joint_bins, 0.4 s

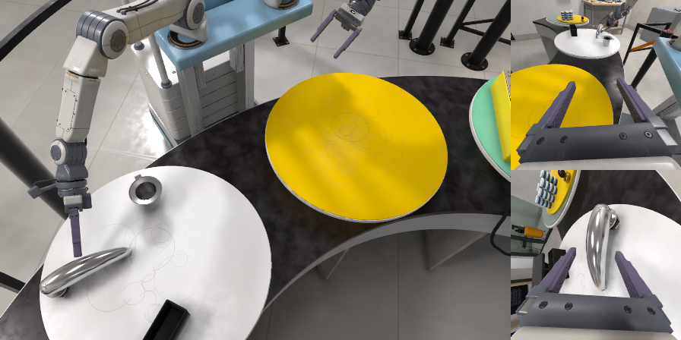R joints 60 62 73 99 23 126, 710 -749 186, 67 -41 -62, -70 -7 -71, 76. L joints 36 27 135 61 75 27, 573 145 315, 20 -90 -38, -95 -28 16, 80. Torso joints 760. Camera 1213 -550 1085, -43 29 -86, 55 83 1

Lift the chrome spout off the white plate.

127 132 123 124 127 133 242 128 128 128 128 128 128 255 128
